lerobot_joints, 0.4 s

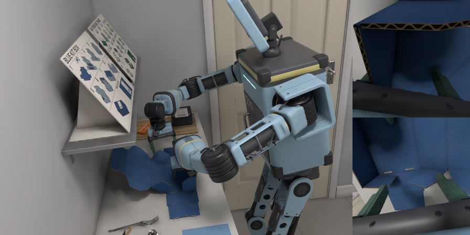R joints 76 24 -74 83 75 -98 -34, 474 -120 958, -11 0 -99, 99 1 -11, 97. L joints 82 25 -101 98 -102 55 -15, 401 10 887, 1 -35 -94, 100 0 1, 83. Torso joints 516. Base. Camera 456 1231 1759, -4 -90 -43, -99 9 -11
{"right_j1.pos": 76.4, "right_j2.pos": 23.8, "right_j3.pos": -73.9, "right_j4.pos": 83.4, "right_j5.pos": 75.0, "right_j6.pos": -97.9, "right_j7.pos": -34.2, "right_grip.pos": 88, "left_j1.pos": 81.9, "left_j2.pos": 24.6, "left_j3.pos": -100.6, "left_j4.pos": 98.1, "left_j5.pos": -102.1, "left_j6.pos": 55.5, "left_j7.pos": -15.4, "left_grip.pos": 75, "t1.pos": 516.3, "forward.pos": 0.0, "left.pos": 0.0, "turn_left.pos": 0.0}

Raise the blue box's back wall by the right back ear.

{"right_j1.pos": 74.1, "right_j2.pos": 28.0, "right_j3.pos": -74.3, "right_j4.pos": 94.9, "right_j5.pos": 71.4, "right_j6.pos": -96.2, "right_j7.pos": -27.5, "right_grip.pos": 66, "left_j1.pos": 81.0, "left_j2.pos": 23.7, "left_j3.pos": -100.6, "left_j4.pos": 95.4, "left_j5.pos": -99.4, "left_j6.pos": 55.9, "left_j7.pos": -18.0, "left_grip.pos": 76, "t1.pos": 514.7, "forward.pos": 0.1, "left.pos": 0.0, "turn_left.pos": 0.0}
